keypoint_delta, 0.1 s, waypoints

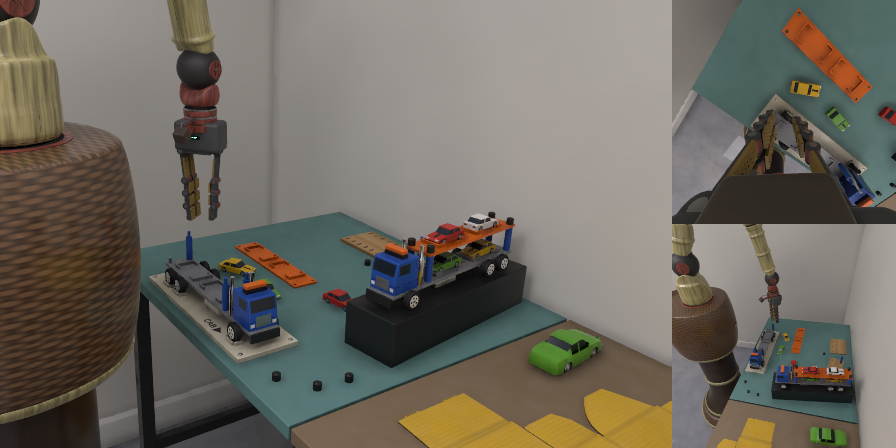R -248 426 1284, 1 100 1, 98 0 -21, 28. Base. Camera 573, 1 33 94, 100 -4 0

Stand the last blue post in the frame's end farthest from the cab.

R526498507499499499499499501 B500500500
